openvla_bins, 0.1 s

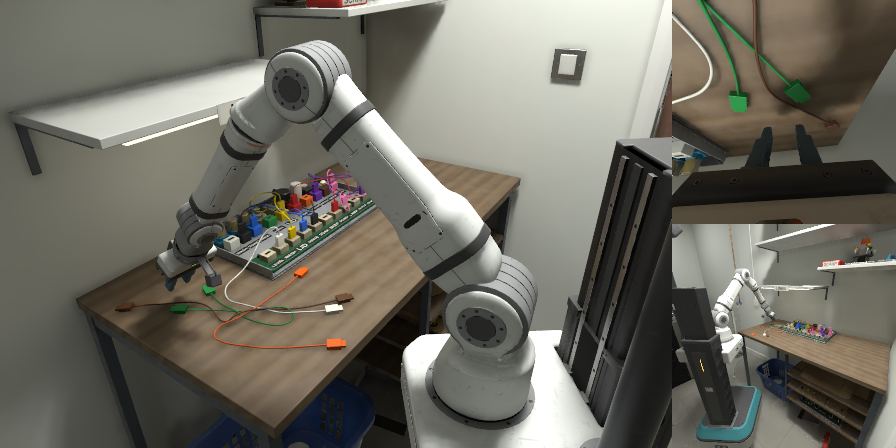R -345 124 1060, -41 57 71, -65 37 -67, 31. Base. Camera 651, -4 -88 -47

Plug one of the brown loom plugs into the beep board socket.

118 131 127 129 112 122 71 128 128 128
